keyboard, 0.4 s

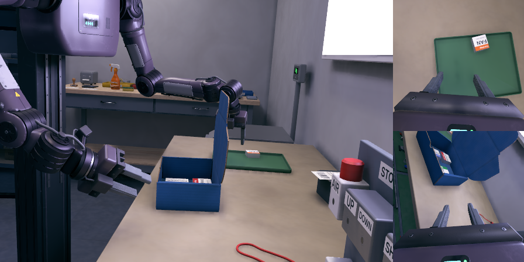R -113 299 828, 76 45 46, 61 -74 -28, 44. L 152 318 1441, 11 92 37, 96 -1 -27, 73. Base. Camera 408, 1 20 98, 100 -6 0

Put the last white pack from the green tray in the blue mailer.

L> d70 f9 w65 k2 q14 j1
